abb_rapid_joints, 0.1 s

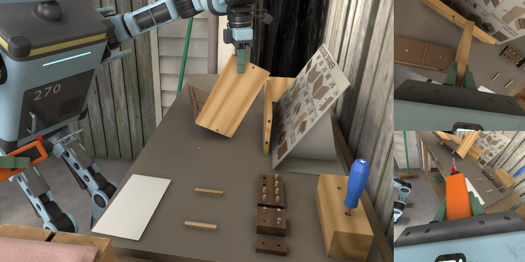R joints 85 95 -62 112 -22 55 -119, 437 -344 180, 28 88 -40, 85 -4 52, 42. L joints 147 30 -104 65 108 -97 -107, 627 250 261, 4 3 -100, 63 -77 0, 15. Torso joints 343. Base. Camera 1050 -618 551, -49 74 -46, 84 55 0
T_ROB_R: MoveAbsJ [85.0,95.4,-61.6,111.6,-22.5,54.9,-118.6], vmax, fine, tool0;
T_ROB_R: g_MoveTo 41.8;
T_ROB_L: MoveAbsJ [146.8,29.6,-104.5,65.2,107.8,-97.0,-106.8], vmax, fine, tool0;
T_ROB_L: g_MoveTo 14.8;
Set_torso [342.5];
Set_base [0.0,0.0,0.0];

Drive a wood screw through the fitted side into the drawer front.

T_ROB_R: MoveAbsJ [85.0,95.5,-61.6,111.6,-22.2,54.9,-118.7], vmax, fine, tool0;
T_ROB_R: g_MoveTo 31.9;
T_ROB_L: MoveAbsJ [149.4,31.0,-104.9,73.5,105.0,-95.6,-101.2], vmax, fine, tool0;
T_ROB_L: g_MoveTo 0.0;
Set_base [0.1,0.0,0.0];
